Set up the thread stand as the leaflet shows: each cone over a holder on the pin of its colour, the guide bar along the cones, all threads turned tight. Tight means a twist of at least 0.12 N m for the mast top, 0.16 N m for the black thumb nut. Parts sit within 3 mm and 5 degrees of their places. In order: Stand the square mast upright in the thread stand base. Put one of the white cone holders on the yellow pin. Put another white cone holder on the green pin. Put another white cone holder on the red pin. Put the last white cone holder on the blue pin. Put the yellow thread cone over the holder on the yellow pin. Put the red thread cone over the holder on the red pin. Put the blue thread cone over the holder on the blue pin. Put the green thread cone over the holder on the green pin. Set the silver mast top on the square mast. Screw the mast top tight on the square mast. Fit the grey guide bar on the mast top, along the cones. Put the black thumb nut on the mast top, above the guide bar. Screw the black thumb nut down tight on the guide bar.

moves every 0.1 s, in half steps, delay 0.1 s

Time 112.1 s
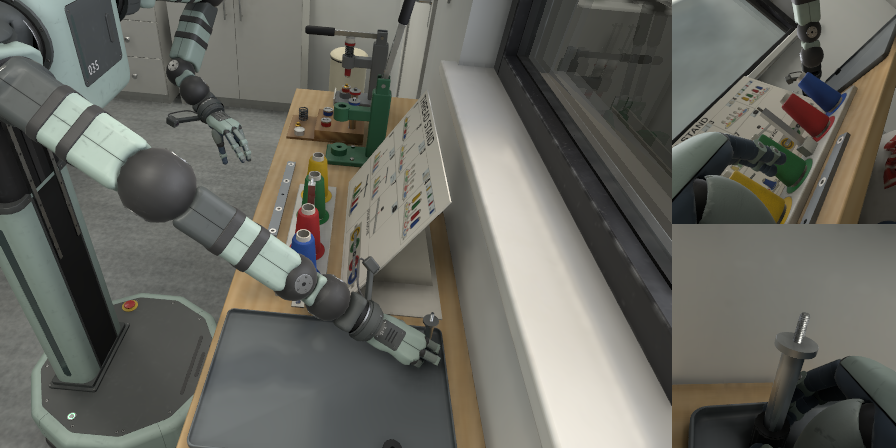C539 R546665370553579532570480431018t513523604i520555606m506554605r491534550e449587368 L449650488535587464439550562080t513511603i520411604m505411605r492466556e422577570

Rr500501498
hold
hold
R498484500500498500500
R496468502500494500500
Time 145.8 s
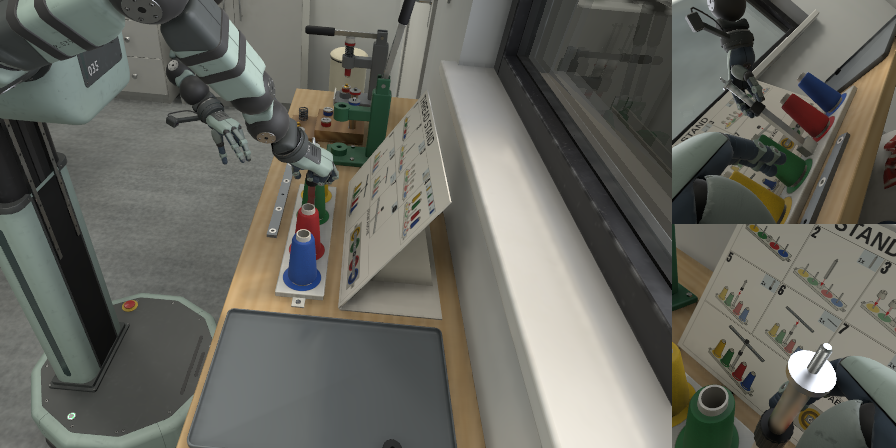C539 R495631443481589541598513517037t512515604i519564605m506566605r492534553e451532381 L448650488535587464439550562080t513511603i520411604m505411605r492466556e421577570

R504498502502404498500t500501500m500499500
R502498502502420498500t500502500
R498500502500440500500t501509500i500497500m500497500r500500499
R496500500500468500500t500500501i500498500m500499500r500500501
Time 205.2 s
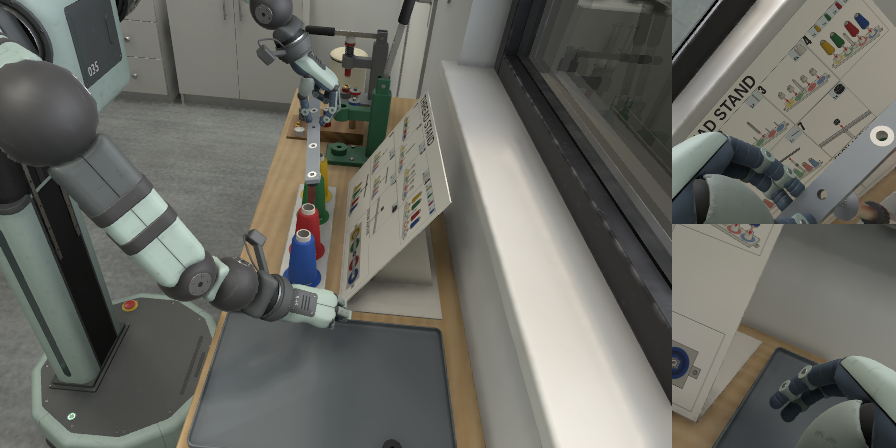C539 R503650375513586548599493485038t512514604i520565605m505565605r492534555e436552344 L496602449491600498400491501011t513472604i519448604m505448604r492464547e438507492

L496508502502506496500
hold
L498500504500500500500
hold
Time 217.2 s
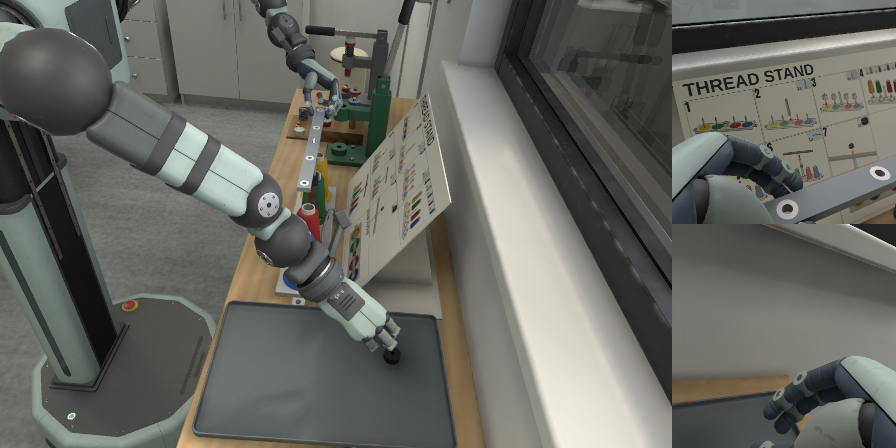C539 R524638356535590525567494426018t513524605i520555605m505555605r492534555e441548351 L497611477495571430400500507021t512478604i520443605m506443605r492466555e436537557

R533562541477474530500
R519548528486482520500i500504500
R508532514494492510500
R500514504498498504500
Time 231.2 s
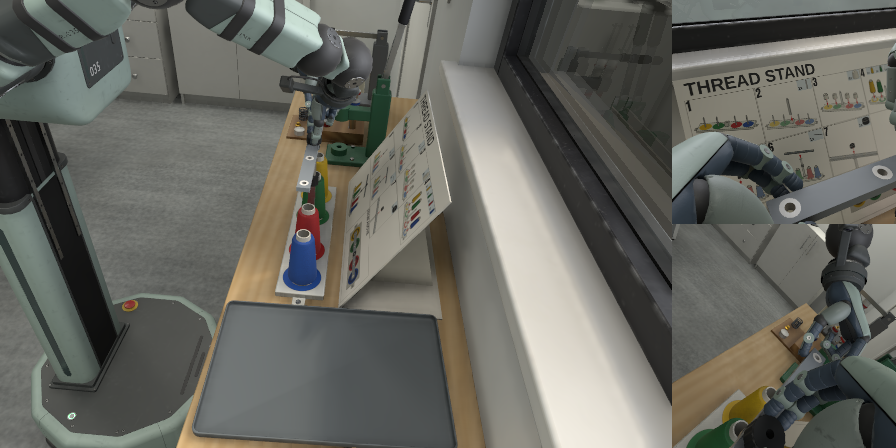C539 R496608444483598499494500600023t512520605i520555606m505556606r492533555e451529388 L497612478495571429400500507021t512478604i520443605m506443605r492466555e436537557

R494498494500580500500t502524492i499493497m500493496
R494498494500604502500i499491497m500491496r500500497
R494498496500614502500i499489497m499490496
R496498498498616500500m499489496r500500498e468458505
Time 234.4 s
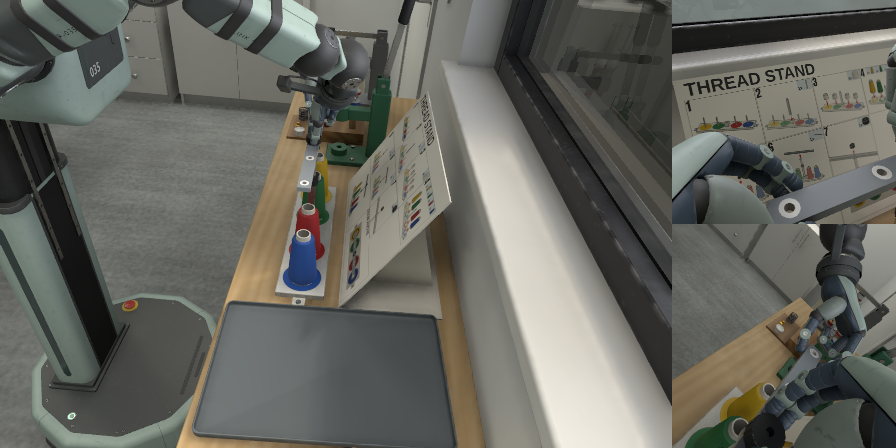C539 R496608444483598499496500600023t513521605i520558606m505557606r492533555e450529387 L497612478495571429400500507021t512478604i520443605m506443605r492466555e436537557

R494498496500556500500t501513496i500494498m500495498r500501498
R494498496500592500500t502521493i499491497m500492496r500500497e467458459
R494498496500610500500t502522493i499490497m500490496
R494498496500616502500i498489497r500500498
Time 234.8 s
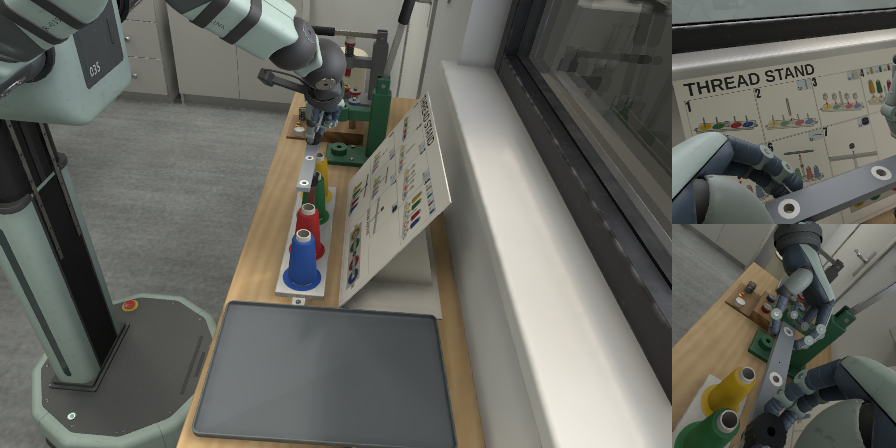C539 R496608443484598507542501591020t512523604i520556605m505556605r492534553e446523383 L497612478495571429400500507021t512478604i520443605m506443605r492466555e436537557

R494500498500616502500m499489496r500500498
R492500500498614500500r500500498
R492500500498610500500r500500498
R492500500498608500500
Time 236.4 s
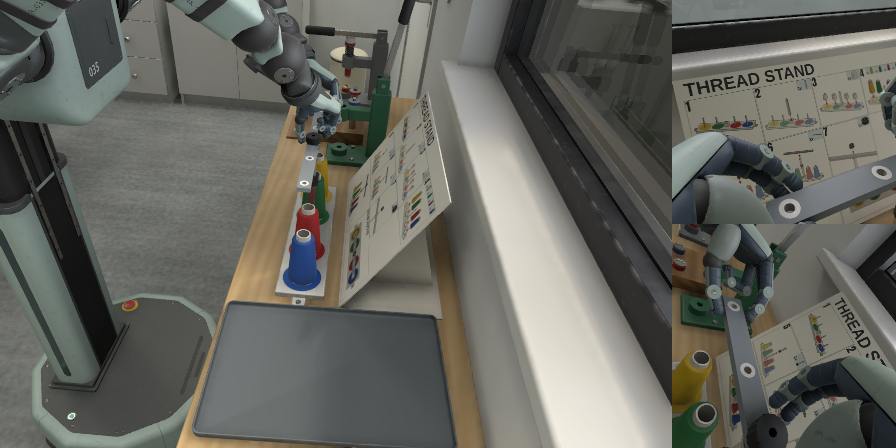C539 R495608443487598511571501570037t512515604i520565606m505566605r492534554e441516383 L497612478495571429400500507021t512478604i520443605m506443605r492466555e436537557

R500500500500384498500t500511500i500490500m500490500
R498500500500402500500t500505500i500494500m500489500
R496500500500428500500t500504500i500494500m500494500
R494498500500478500500t500503499i499497499m500499499
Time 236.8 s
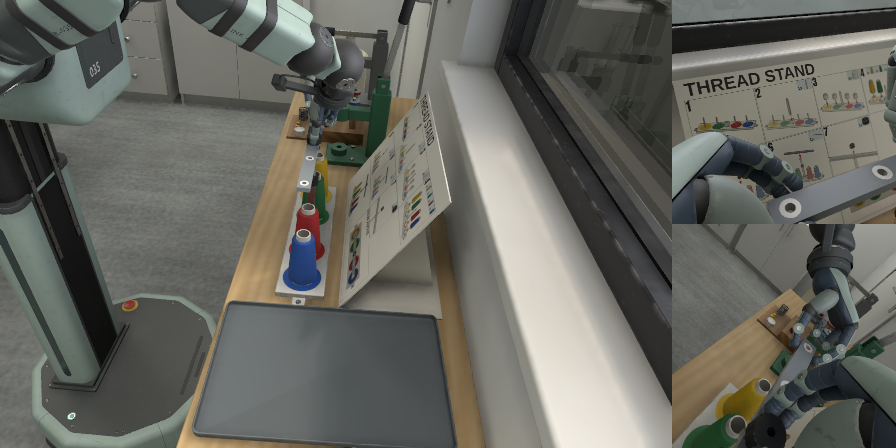C539 R496608444483599500501500600023t512521605i520557606m505557606r492534555e449527386 L497612478495571429400500507021t512478604i520443605m506443605r492466555e436537557

R494498498500530502500t501513496i499495498m500497497r500500499
R494498496500572502500t502521493i499492497m500493496r500500497e475468461
R494498494500600500500t502522492i499490497m500491496
R494498496500612500500t502521493m500490497
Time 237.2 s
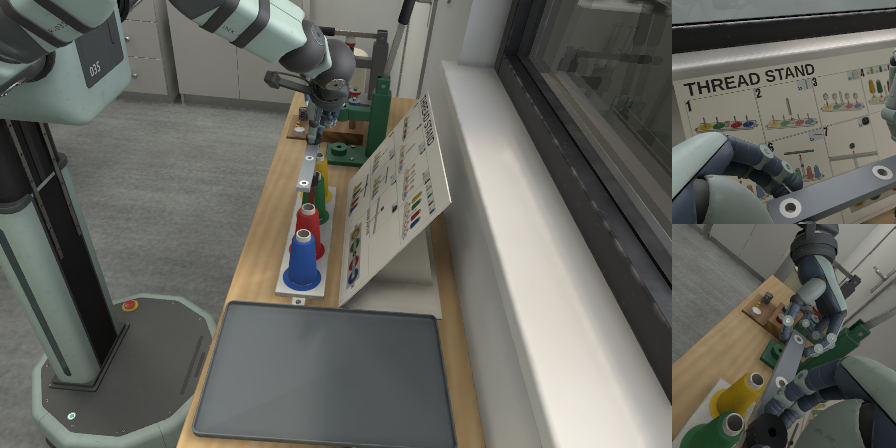C539 R496608443483598505530501595020t512523604i520556605m505557605r492534553e448525384 L497612478495571429400500507021t512478604i520443605m506443605r492466555e436537557

R494498498500616500500r500500498
R496500498498614500500t503519494i498489497r500500498
R494500500498612500500m499489496r500500498
R494500500498610500500
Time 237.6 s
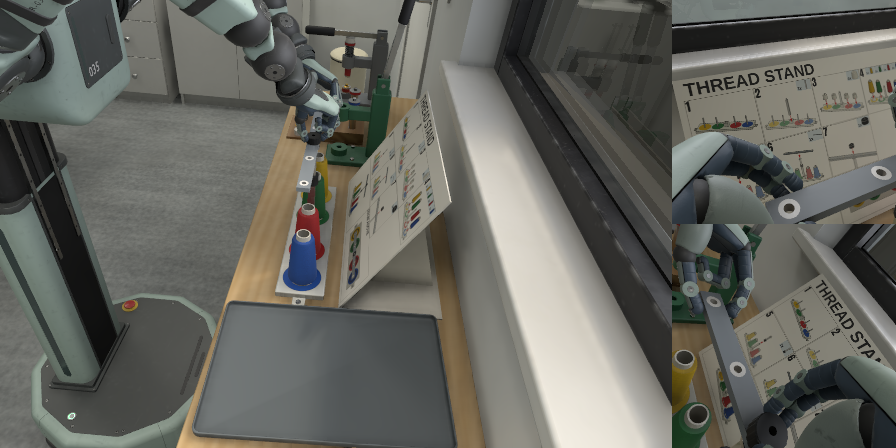C539 R495608443492598516592501540020t512524604i521556605m506557605r492534551e440515384 L497612478495571429400500507021t512478604i520443605m506443605r492466555e436537557

R494502500498606500500r500500498
R494500500498596500500t501510497i499494498m500495498r500500499
R494500500500578500500t499500500i500499500m501500500r500500501
R496502498500538500500t500499500i500501500m501501500
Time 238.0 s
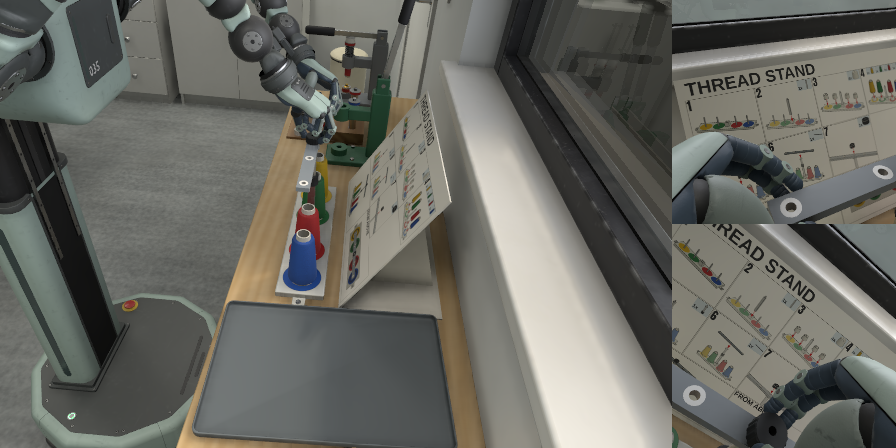C539 R495607444505599516595500468020t512524604i521556605m505557605r492534549e437511406 L497612478495571429400500507021t512478604i520443605m506443605r492466555e436537557

R498502498500488500500m500501500r500500501
R498500496500444500500t500499500i500501500
R500498496500412500500i500501500m500501500
R500498498500398500500t500495500i500505500m500505500
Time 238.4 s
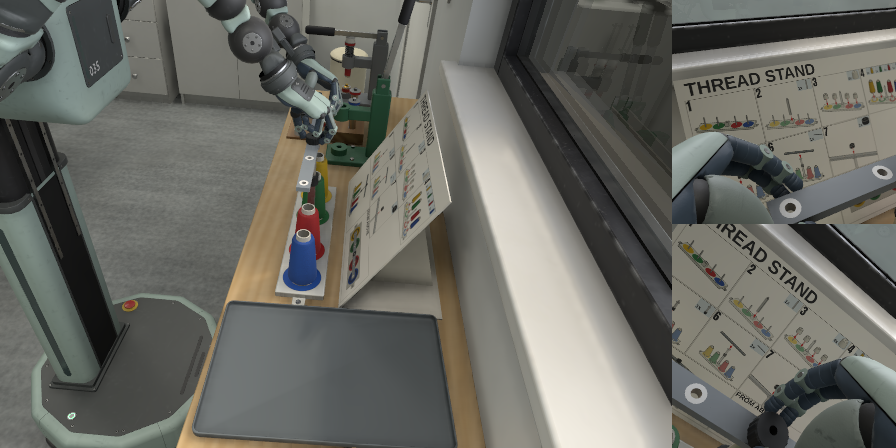C539 R495608443502599517599500484024t512522604i521558606m505559605r492534551e437511405 L497612478495571429400500507021t512478604i520443605m506443605r492466555e436537556

R502498498502392500500t500493500i499507500m500507500r500500502
R502498500502388498500t501494500i499505500m500505500r500500504
R502496500502386498500m500501500
R502498502500384498500t501504501i500495500m500496500r500500503
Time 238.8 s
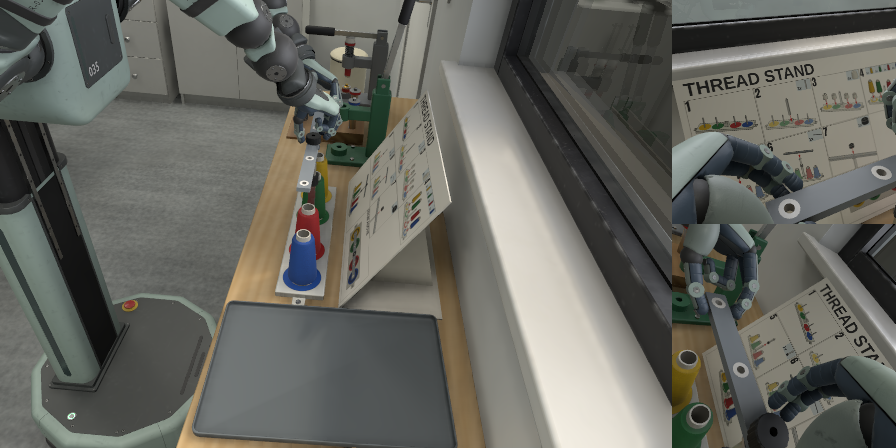C539 R495608443489598513580501561036t512516604i520564606m505565606r492534553e441515384 L497612478495571429400500507021t512478604i520443605m506443605r492466555e436537557

R502498502500382498500t500508501i500491500m500492500
R500498502502388500500t500511500i500489500m500490500
R496500500502412500500t500506500i500494500m500494500
R494500498500448500500t500501499i500498499m500494499
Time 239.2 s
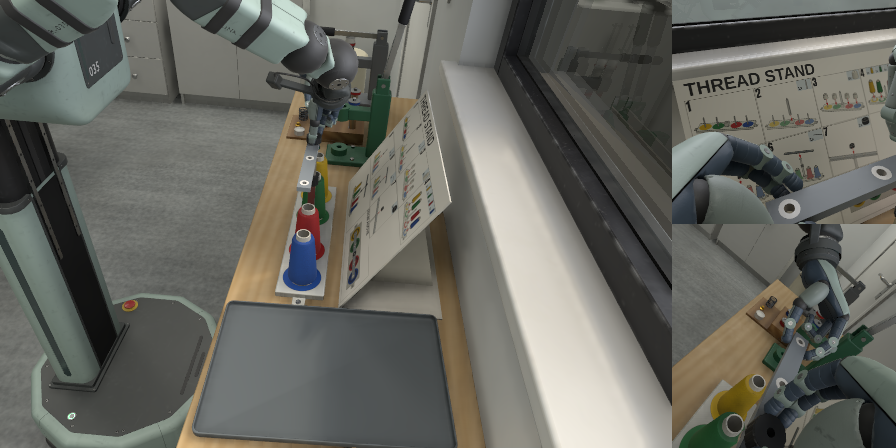C539 R496608444483598501509500600022t512521605i520556606m505558606r492534555e449526385 L497612478495571429400500507021t512478604i520443605m506443605r492466555e436537557

R494500498500498500500t501508498i499496499m500497499
R494500498500546500500t501516495i498492497m500494497r500500498
R496498496500586502500t502524492i498489497m499492496e469462459
R496498494500608502500m499491496r500500497
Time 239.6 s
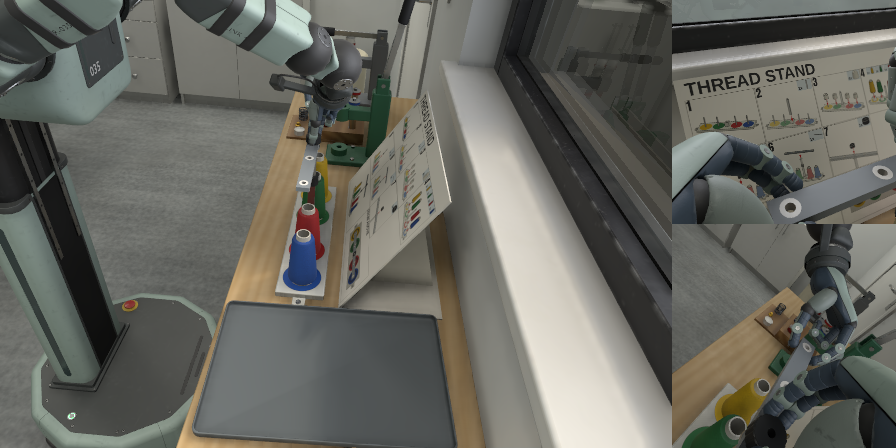C539 R496608444483598503519500598021t512522604i520555605m506556605r492534554e449527386 L497612478495571429400500507021t512478604i520443605m506443605r492466555e436537557

R494498496498614500500
R494498498498616500500t503521493i498488497r500500498
R494500498498614500500i498488496r500500498
R494500498498610500500
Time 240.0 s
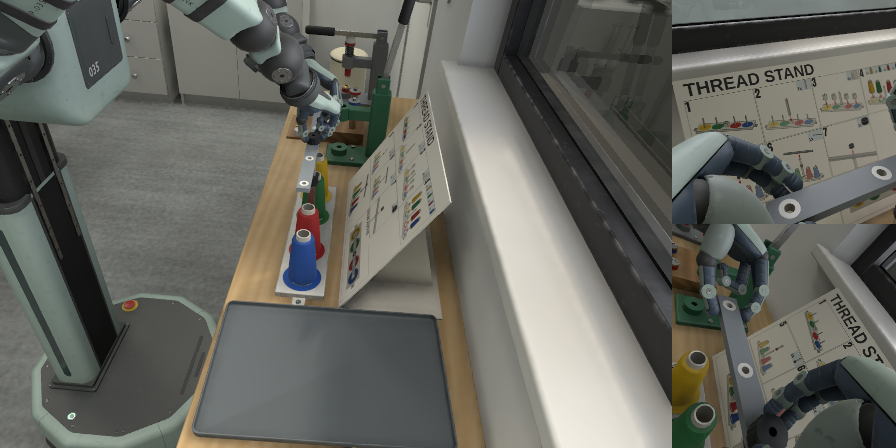C539 R495608443490598515586501551020t512524604i520555606m505557605r492534552e441516382 L497612478495571429400500507021t512478604i520443605m506443605r492466555e436537557

R494502500498608500500m500490496r500500498e492480602
R494502500500606500500t502517495i499490497m500492497
R494502498500590500500t501506498i500496499m500497499r500500499
R494502498498568500500t500499500i500501500m500501500r500500501
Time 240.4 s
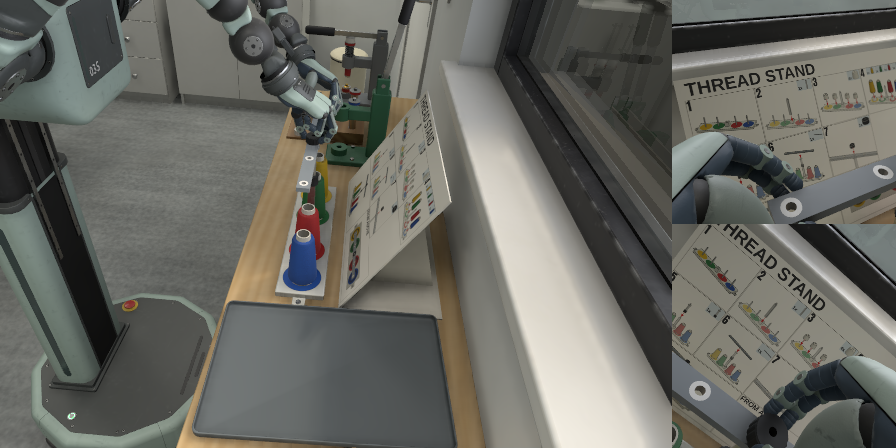C539 R495608444504598517597500476020t512523604i520555606m505557605r492534550e438511402 L497612478495571429400500507021t512478604i520443605m506443605r492466555e436537557

R496500500498540500500
R496500498i499501500m500501500
Rt500499500i499501500m500501500
Rt500498500i499502500m500503500
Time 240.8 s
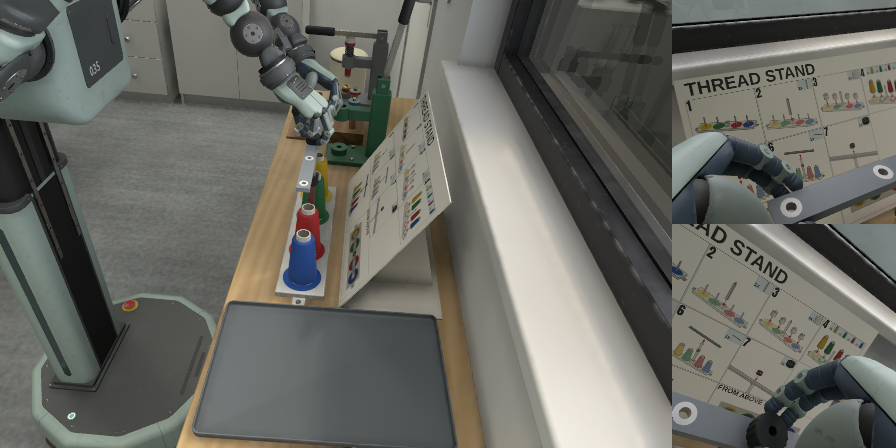C539 R495607443508599515588500453024t512522604i520558606m505558605r492534551e437512412 L497612478495571429400500507021t512478604i520443605m506443605r492466555e436537557

Rt500493500i500507500m500506500r500500501
Rt500493500i500508499m500506500r500500503
R498500500i500505499m501503500r500500504
hold
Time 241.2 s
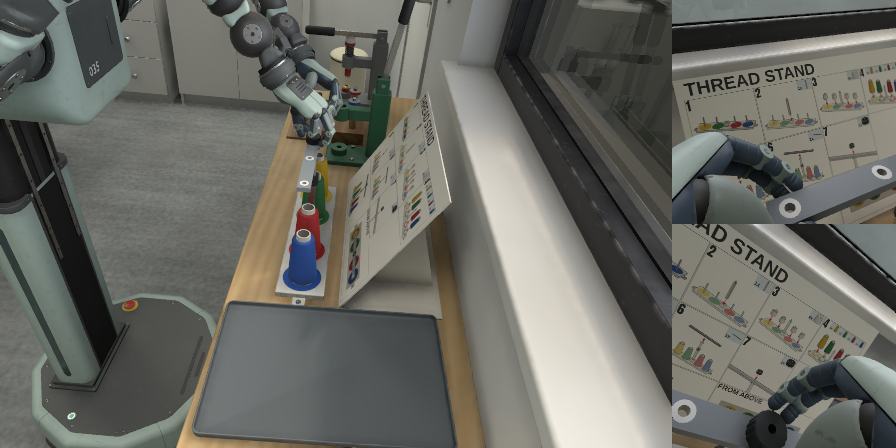C539 R495608443508599515588500453036t512516604i520564605m505564605r492534552e437512413 L497612478495571429400500507021t512478604i520443605m506443605r492466555e436537557

Rt501499500i500499500r500500502
hold
R498498498500480500500r500500501
R498498498502456500500
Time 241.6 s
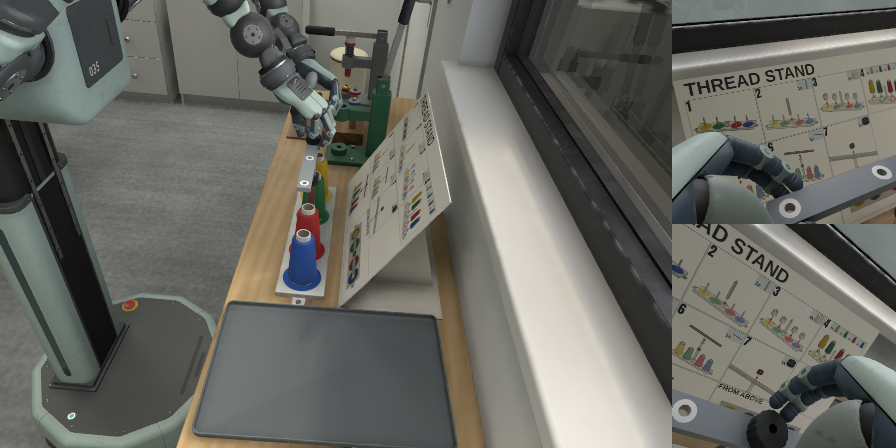C539 R495608444508599515589500454037t513514604i520564605m506564605r492534555e438512413 L497612478495571429400500507021t512478604i520443605m506443605r492466555e436537557

R500498496502430500500
R500498496502408500500
R500496496502396500500
R502496498500390498500
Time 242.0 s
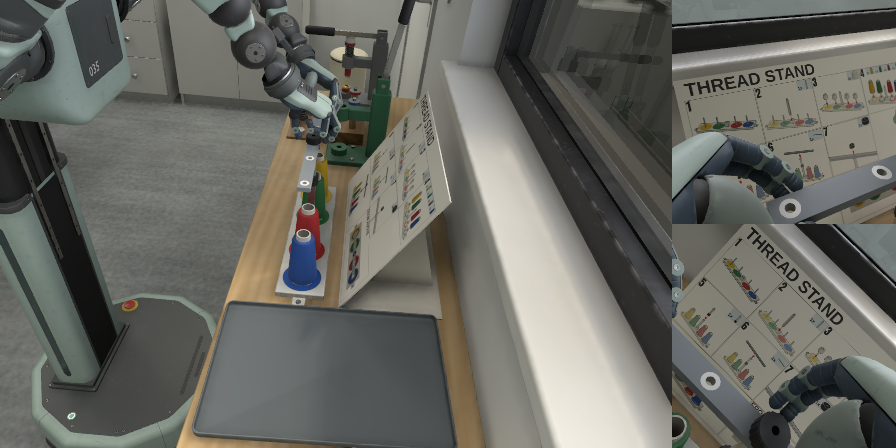C539 R495608444497599517600501509037t513514604i520564605m506564605r492534555e439511397 L497612478495571429400500507021t512478604i520443605m506443605r492466555e436537557

R502496500500386498500
R502498502502384498500
R502498500502384500500t500503500i500497500m500497500
R500500500502382500500t500507500i500494500m500493500
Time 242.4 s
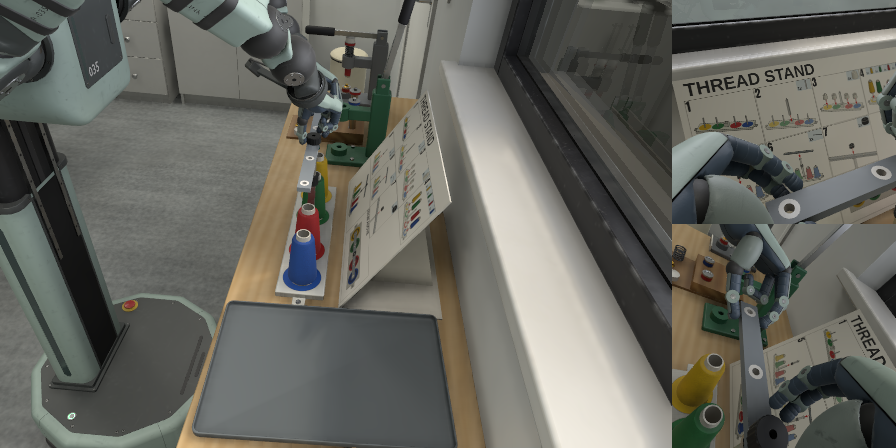C539 R496608444486598510560501580037t513514604i520564605m506564605r492534555e443519381 L497612478495571429400500507021t512478604i520443605m506443605r492466555e436537557

R498500500502394498500t500510500i500491500m500490500
R496500500500420498500t500506500i500494500m500495500
Rt500505499i500497500m500498499r500500499
R494498498500514502500t501513497i499495499m499495498r500500498
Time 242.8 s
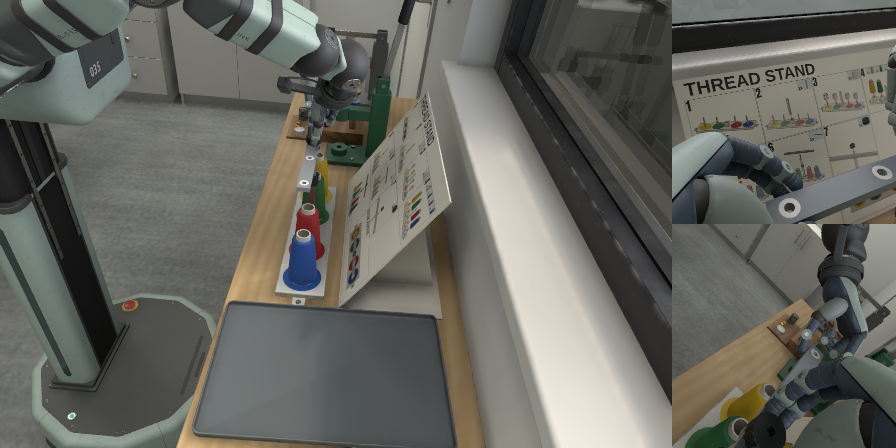C539 R496608444483599499496500600023t513521605i520557605m506557605r492534555e450529387 L497612478495571429400500507021t512478604i520443605m506443605r492466555e436537557

R494498496500560502500t502520493i499492497m499491496
R494498496500594500500t502519494r500500497
R494498496500612500500t502520493i499490497m500489496e463454467
R494498498500616500500t502519494r500500498
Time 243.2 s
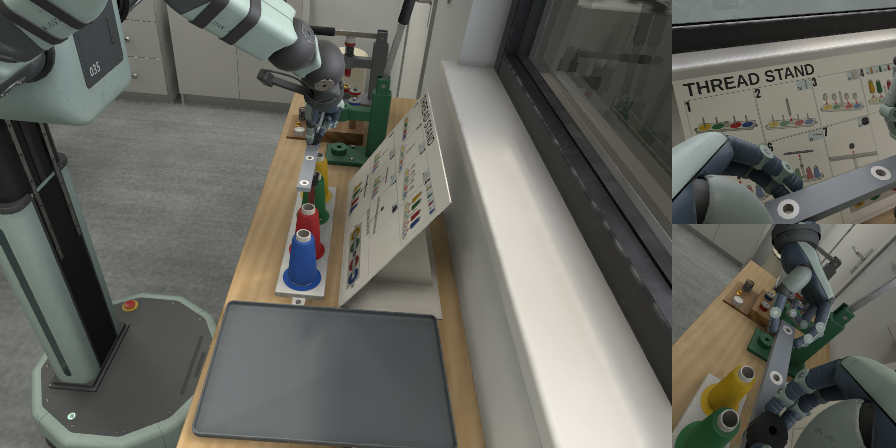C539 R496608443484598507544501590020t513524604i520557605m505556605r492534553e446523383 L497612478495571429400500507021t512478604i520443605m506443605r492466555e436537557

R494498498498614500500r500500498
R494500500498612500500r500500498
R492500500500612500500
R492500500500610500500r500500498
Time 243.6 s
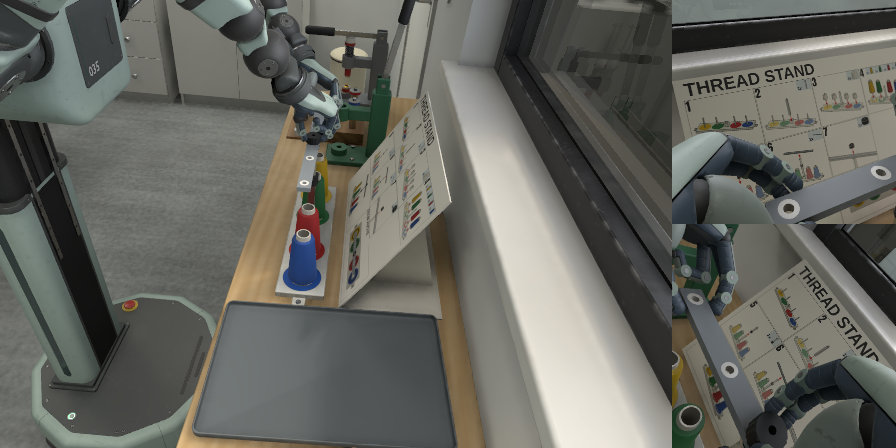C539 R496608443495599516596501527020t513524604i520556605m505556605r492534550e440514386 L497612478495571429400500507021t512478604i520443605m506443605r492466555e436537557

R494500500498602500500t501512497i499493499m500493498
R494500500498584500500t500503500i500498500m500498500r500500501
R496500500500554500500t500499500i500501500m500501500
R496502498500502500500
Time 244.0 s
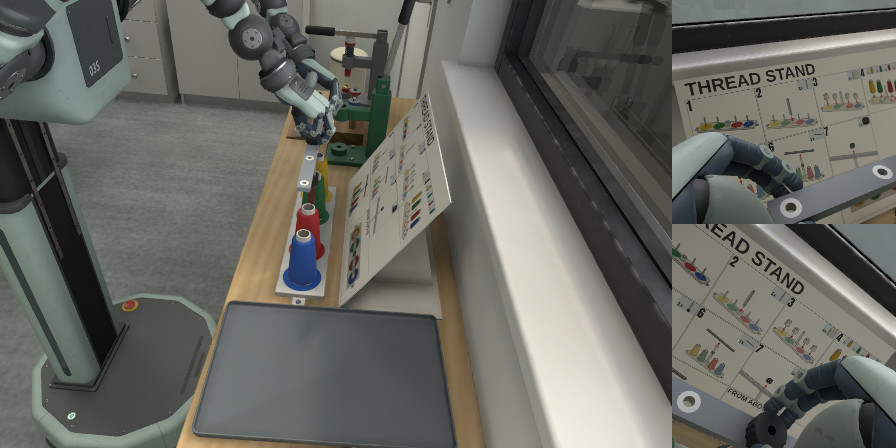C539 R495607444507599516592500461021t513523604i521557605m505557605r492534550e437511408 L497612478495571429400500507021t512478604i520443605m506443605r492466555e436537557

R498502498500456500500t500499499i500501499m500501499
R498500496500422500500i500501500
R500498498500402500500t500496500i500504500m500503500e515512384
R500496498502392500500t500493500i499507500m500507500r500500502
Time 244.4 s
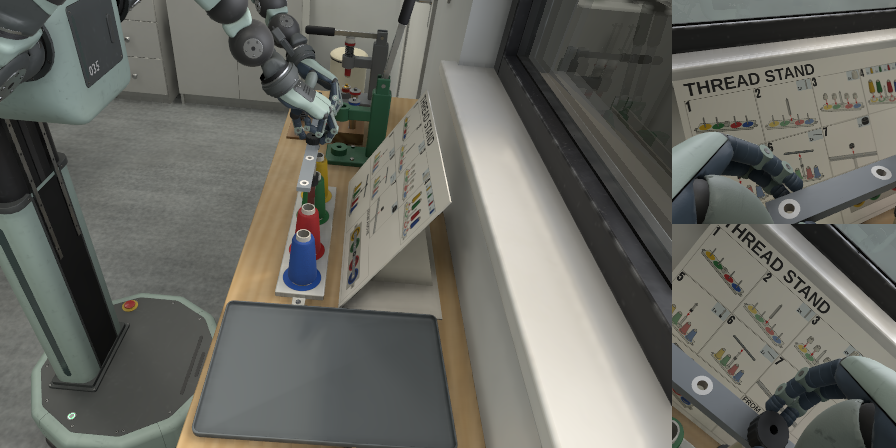C539 R495608443500599517600500497025t512521604i521559605m505559605r492534551e438511401 L497612478495571429400500507021t512478604i520443605m506443605r492466555e436537556

R502496500502388500500i499506500m500507500r500500503
R502496500502386498500i499503500m500504500r500500504
R502498502500384498500t500502500i500499500m500499500r500500503
R502498502500382498500t500506500i500494500m500494500
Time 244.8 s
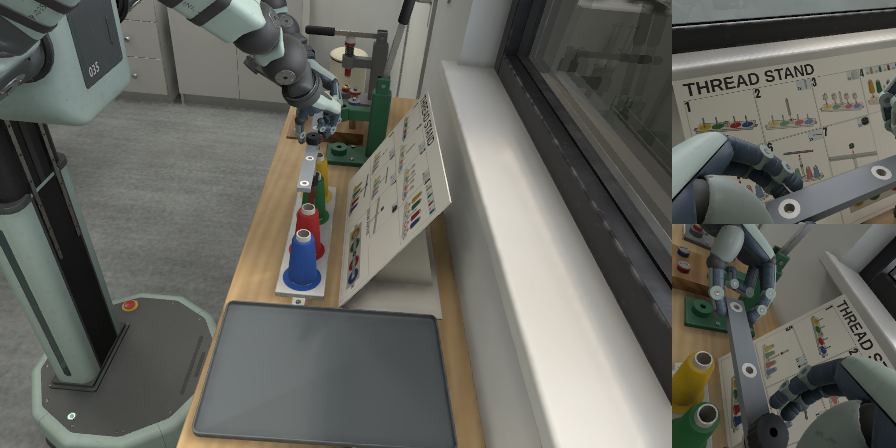C539 R495608443487598512569501572037t512515604i520565605m505565605r492534554e442517381 L497612478495571430400500507021t512478604i520443605m506443605r492466555e436537557

R500498502502386498500t500510500i500491500m500491500
R498500500502406500500t500510500i500489500m500489500
R496500500500434500500t500502500i500499500m500499500
R494500498500482500500t501508498i499498499m500499499r500500498
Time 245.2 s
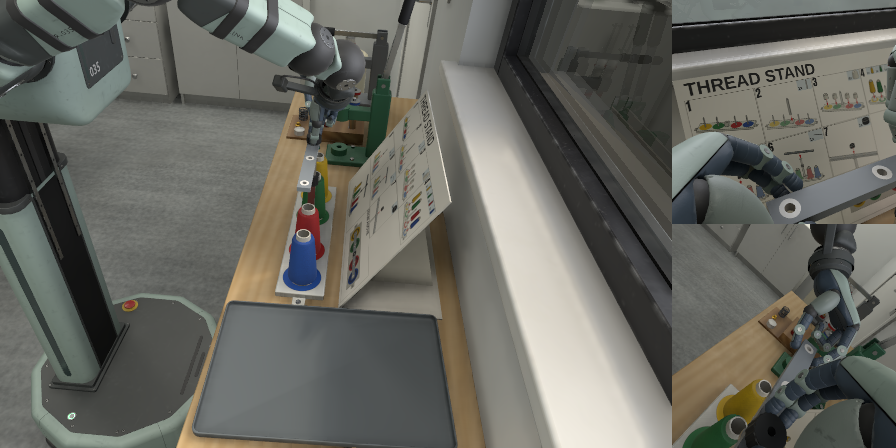C539 R496608444483598500501500600022t512522604i520557605m505557605r492534555e450528385 L497612478495571429400500507021t512478604i520443605m506443605r492466555e436537557

R494500498500532500500t502517495i499495498m500496497
R494498496500576500500t502519494i499493498m500493497r500500497
R494498496500604502500t502519494i499491498m500491497
R494498498500614502500i499490497r500500498e465456475
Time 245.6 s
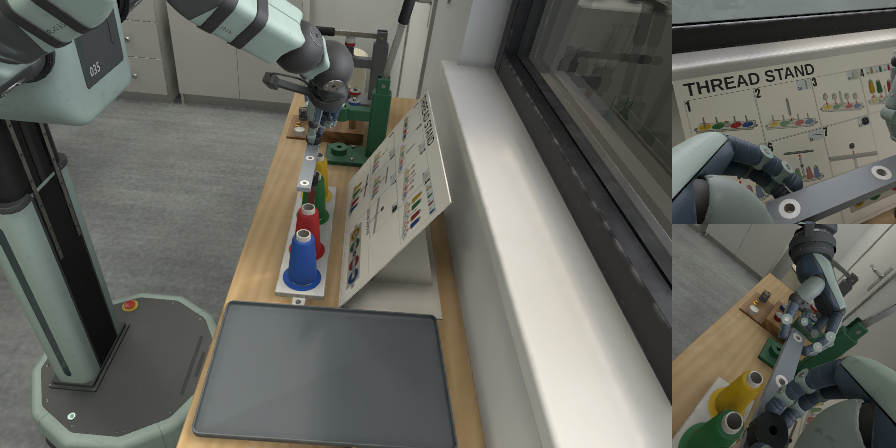C539 R496608443483598505532500595020t513524604i520557605m505557604r492534553e448525384 L497612478495571429400500507021t512478604i520443605m506443605r492466555e436537557

R494498498498616500500r500500498
R494498498498614500500r500500498
R494500500498610500500i498491498r500500498
R494500500498608500500
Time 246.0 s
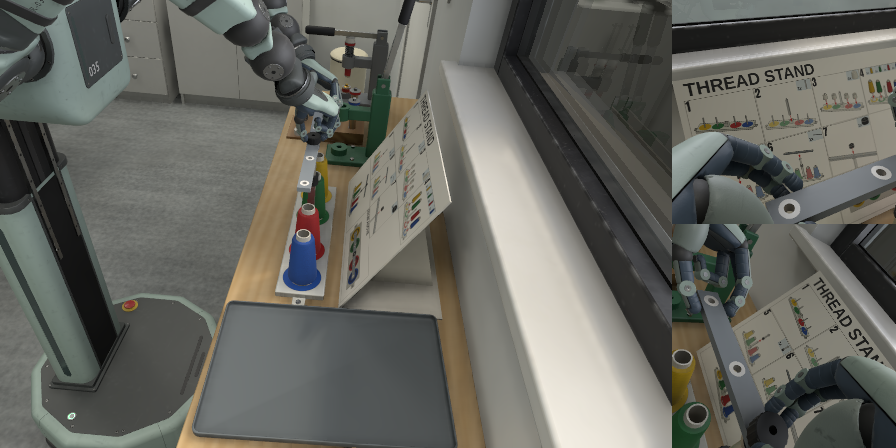C539 R495608443492598516593501538020t513524604i520557605m506557604r492534550e441515384 L497612478495571429400500507021t512478604i520443605m506443605r492466555e436537557

R494500500498608500500r500500498
R494502500500594500500t501508498i500495499m500496499r500500499
R496502500500576498500t500499500i501500500m500499500r500500501
R496502498498534500500m500501500
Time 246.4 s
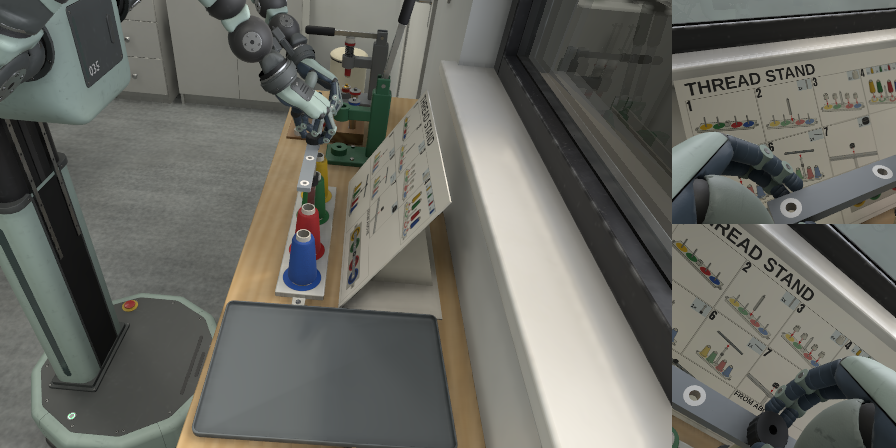C539 R495608444506598517594500467021t513524604i520557605m506558605r492534549e438511405 L497612478495571429400500507021t512478604i520443605m506443605r492466555e436537557

R498500498498482500500t500499500i500501500
R498500496500438500500m500501500e512500428
R500500496502412500500t500499500i499502500m500501500
R500498496502398500500t500494500i499506500m500505500
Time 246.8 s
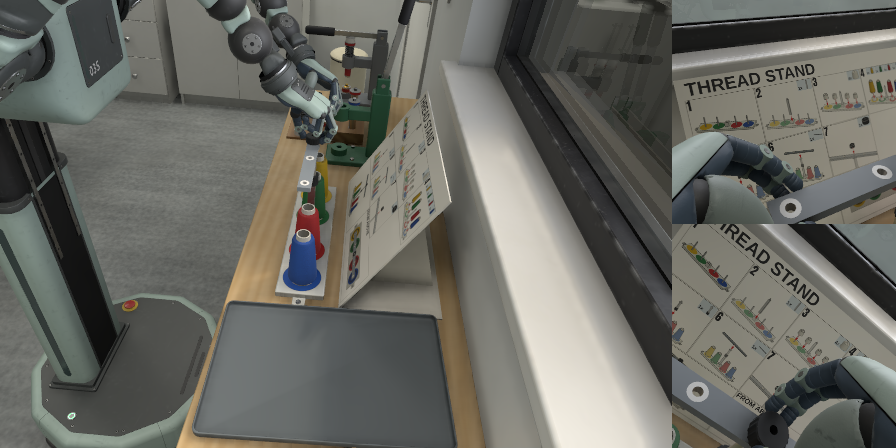C539 R495608444502599517599500487024t512522604i521559605m506559605r492534550e438511404 L497612478495571429400500507021t512478604i520443605m506443605r492466555e436537556

R502498498500392500500t500493500i499506500m500507500r500500503
R502496502500388498500r500500504
R502496502502384498500i500501500m500502500r500500504
R502498500502382500500t500504500i500496500m500497500r500500503
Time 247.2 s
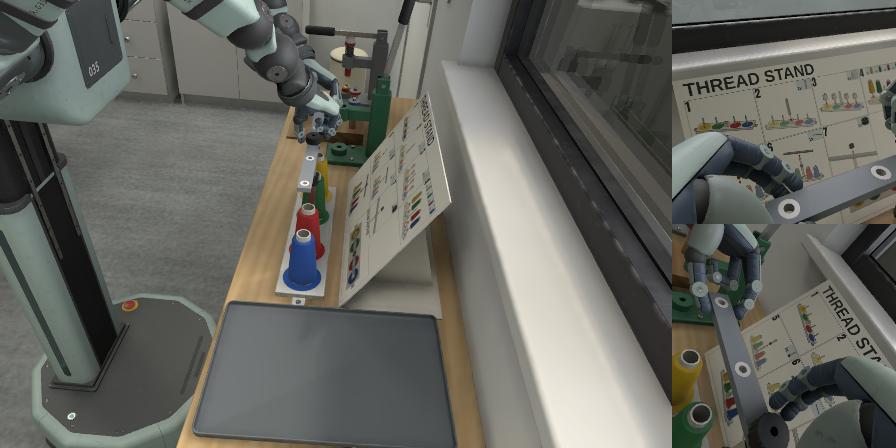C539 R495608443489599513578501562036t512516604i520564605m506566605r492534553e441516383 L497612478495571429400500507021t512478604i520443605m506443605r492466555e436537557

R502498500500382500500t500508501i500493500m500492501
R500498502500392498500t500511501i500490500m500490501
R496500500502414498500t500504500i500495500m500489500
R494500500502452500500t500499500i500497500m500495500
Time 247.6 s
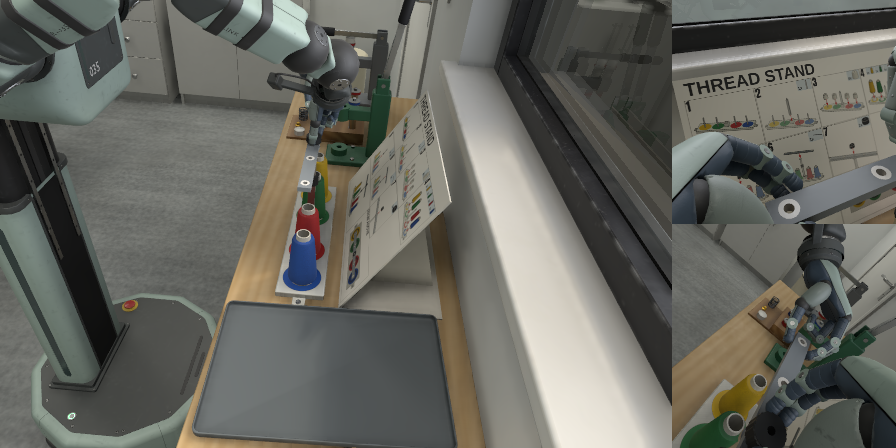C539 R496608444483599501508501600023t512522605i520557606m506558606r492534555e449526385 L497612478495571429400500507021t512478604i520443605m506443605r492466555e436537557

R494500498500504502500t501507498i500497499m500497499
R496498496498552500500t501516496i499494499m499496498r500500498
R494498494500588500500
R494498496500608500500t502517495i499493498m499494497r500500497
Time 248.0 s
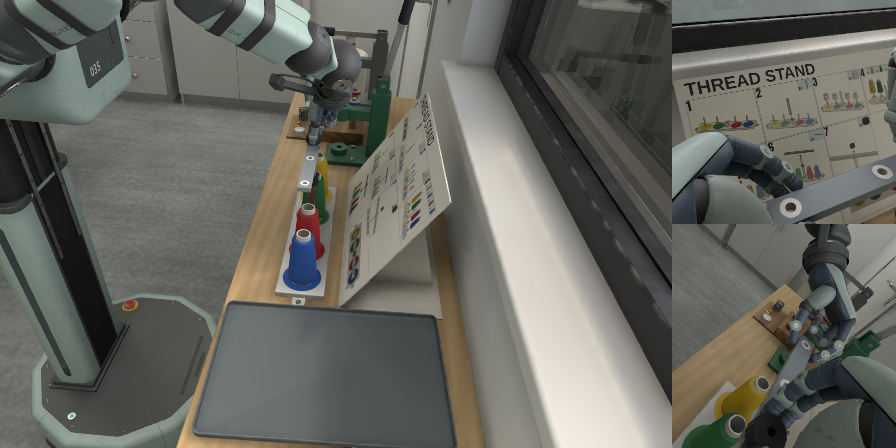C539 R496608444483598503521501598021t512522605i520556606m505557606r492534554e449527385 L497612478495571429400500507021t512478604i520443605m506443605r492466555e436537557

R494498498500616500500t502517495i499491497m500492497e466458483
R494500498500616500500t503519494i499490497m500491496r500500498
R494500498500614500500t503520493i498489496m500490496r500500498
R494500500498610500500r500500498
